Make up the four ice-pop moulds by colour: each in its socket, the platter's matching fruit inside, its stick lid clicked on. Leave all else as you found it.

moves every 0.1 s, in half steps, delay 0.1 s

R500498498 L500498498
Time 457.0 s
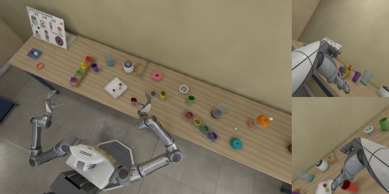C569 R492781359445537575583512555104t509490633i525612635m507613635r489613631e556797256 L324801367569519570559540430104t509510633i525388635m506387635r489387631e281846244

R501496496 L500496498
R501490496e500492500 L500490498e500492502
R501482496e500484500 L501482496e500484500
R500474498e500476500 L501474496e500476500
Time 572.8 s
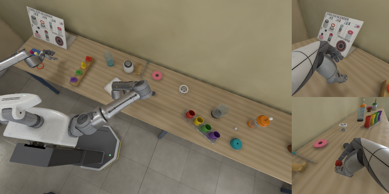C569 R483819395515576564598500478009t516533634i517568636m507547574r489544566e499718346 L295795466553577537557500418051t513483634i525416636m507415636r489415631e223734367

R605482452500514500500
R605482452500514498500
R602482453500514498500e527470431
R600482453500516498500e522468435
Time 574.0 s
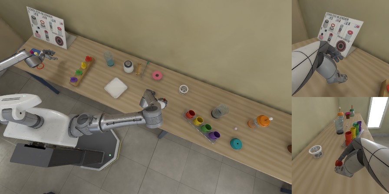C569 R546809366533575557587499451009t516533634i517568636m507547574r489544566e511703303 L295795466553577537557500418051t513483634i525416636m507415636r489415631e223734367

R602480453502514498500
R602482453502514498500
R600482453500514500500
R600482455500514500500e499496496
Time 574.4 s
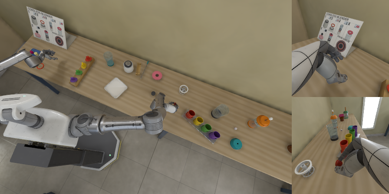C569 R568805355539575554582500442009t516533634i517568636m507547574r489544566e511701295 L295795466553577537557500418051t513483634i525416636m507415636r489415631e223734367

R600484453500514498500e501504506
R600486455500514498500e502510512
R600492453500514498500e504518515
R587500459500512498500e504524525
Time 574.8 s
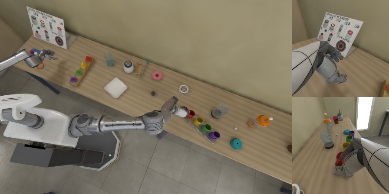C569 R592803344545574550575500434009t516533634i517568636m507547574r489544566e511702295 L295795466553577537557500418051t513483634i525416636m507415636r489415631e223734367

R568514466500510500500
R542514480
hold
R499500496500502498500
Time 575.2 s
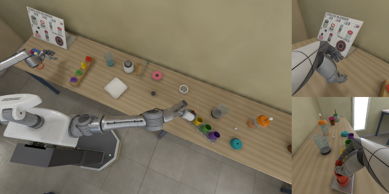C569 R602805339547574548572500430009t516533634i517568636m507547574r489544566e512706299 L295795466553577537557500418051t513483634i525416636m507415636r489415631e223734367

hold
hold
hold
hold
hold
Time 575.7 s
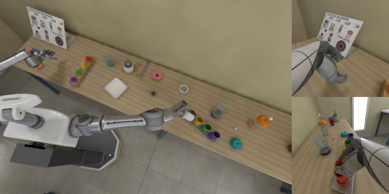C569 R602806339548574548571500430009t516533634i517568636m507547574r489544566e512707300 L295795466553577537557500418051t513483634i525416636m507415636r489415631e223734367

R494496499
hold
hold
hold
R494510497500498502500
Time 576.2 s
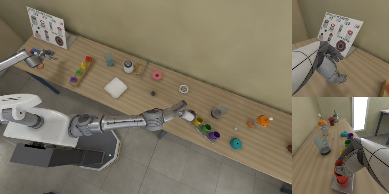C569 R602805339548574548571500430009t516533634i517568636m507547574r489544566e512707299 L295795466553577537557500418051t513483634i525416636m507415636r489415631e223734367

R494524497
R494526497
R496520497
R496510497
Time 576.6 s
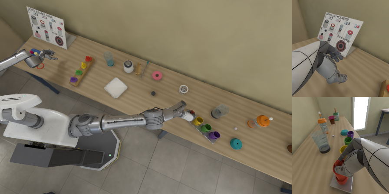C569 R601810339546574548572500430009t516533634i517568636m507547574r489544566e512709301 L295795466553577537557500418051t513483634i525416636m507415636r489415631e223734367

hold
hold
hold
R498498498
hold
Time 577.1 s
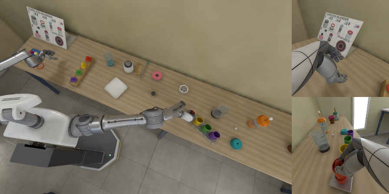C569 R601811339546574548572500430009t516533634i517568636m507547574r489544566e512710302 L295795466553577537557500418051t513483634i525416636m507415636r489415631e223734367

Lt500501500i500498500
Lt499507501i500492501m500496500r500507498
Lt497516501i500483501m500487501r499525487
Lt496523499i500476499m500478500r499538465
Lt497520498i500483499m500477500r500531450
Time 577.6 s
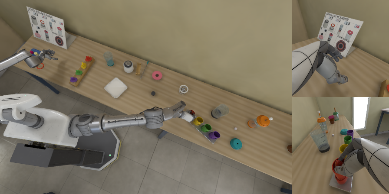C569 R601811339546574548572500430009t516533634i517568636m507547574r489544566e512710302 L295795466553577537557500418065t512490635i525407637m507411636r488425628e223734367

Li500491499m500485499r501516459
Li500496499m500493499
Lr501501493
Lr500500495
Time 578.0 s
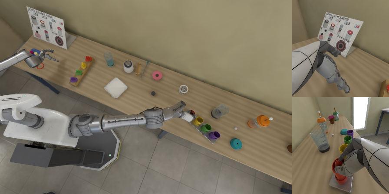C569 R601811339546574548572500430009t516533634i517568636m507547574r489544566e512710302 L295795466553577537557500418104t509510633i525390635m507388636r489457577e223734367

Rt500502500i500498500 Lt501495501i500504501m500503500
Rt500501500i500499500 Lt501492501i500508501m500507500
Rt500499500i500501500 Lt502489500i500510500m500510500
Lt502490500i500510499m500511500
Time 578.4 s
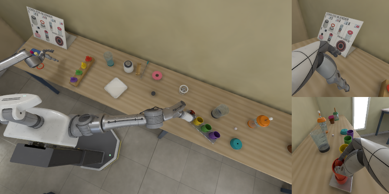C569 R601811339546574548572500430009t516533634i516569636m507547574r489544566e512710302 L295795466553577537557500418098t509505634i525392636m507391635r489457572e223734367

Rt500499500i500501500 Lt502491500i500509500m500511500
Rt500498500i500502500 Lt501491500i500509500m500511500
Lt502490500i500510500m500511500
Lt502490500i500511500m500511500
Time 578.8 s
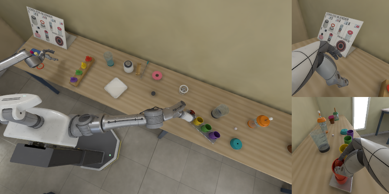C569 R601811339546574548572500430011t515531634i517570636m507547574r489544566e512710302 L295795466553577537557500418072t511493634i525405636m507405635r489457572e223734367

Rt500498500 Lt502490500i501511500m500511500
Lt502491500i500511500m500511500
Lt501491500i500511500m500511500
Lt501491500i500511500m500511500
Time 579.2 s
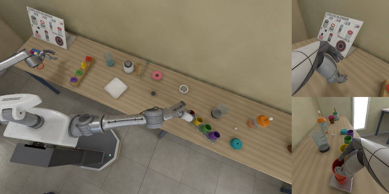C569 R601811339546574548572500430012t515531634i517570636m507547574r489544566e512710302 L295795466553577537557500418046t513481634i526419636m507419635r489457572e223734367

Ri499502500 Lt501491500i500506500m500505500
Rt500498500 Lt501492500i500506500m500505500
Rt500497500 Lt500497500m500504500
Lt500497500
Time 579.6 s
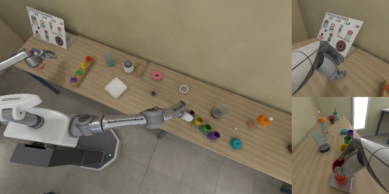C569 R601811339546574548572500430012t515531634i516571636m507547574r489544566e512710302 L295795466553577537557500418026t515470634i525429636m506428635r489457572e223734367

Lt500497499i500503499m500502499r500500499
Lt500499500i500500499m501500500
R490484502500498500500 L512500502500502500500t500499500
R478460513500494500500 L536502506500506500500i500499500
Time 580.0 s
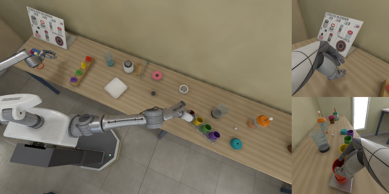C569 R601811339546574548572500430012t515531633i516571635m507547574r489544566e512710302 L295795466553577537557500418019t516467634i525433635m507432635r489457571e223734367

R458450526500492500500t500499501 L561504512500508500500
R432460544500488500500t500501501m500500502r500500502 L580506517500510500500m499500500
R416474558500484500500t500502500i500499500r500499504 L594508521500514500500
R412482561500482500500m500500502r500499504 L598510519500514500500
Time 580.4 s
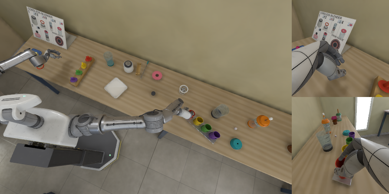C569 R593804345544575550576500435015t515529634i516572636m507547574r489544566e511703296 L307796468555577533553500415020t516467634i525432635m507431635r489457571e228738374

R409486563500482500500m500500502r500499503 L598510519502514500500
R410488561500482500500m500500502r500500502 L596510519502514498500
R410490561500482500500m500500502 L596510519500514498500
R410490561500482500500m500500502 L592516518500512500500
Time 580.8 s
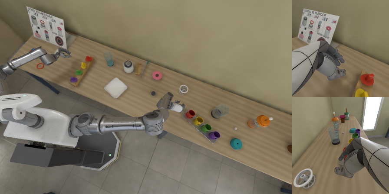C569 R575801359537575555583499445013t515530634i516572636m507547577r489543570e510700293 L328798472558577528543500410020t516467634i525432635m506431635r489457571e241744384

R407492562500482500500m500500502e498496526 L582518517502512500500
R410492561500484502500m500500502e499500534 L565524512502510500500
R410492561500484502500m500500502e498500536 L540518506500506500500
R410494559500482500500 L514508500
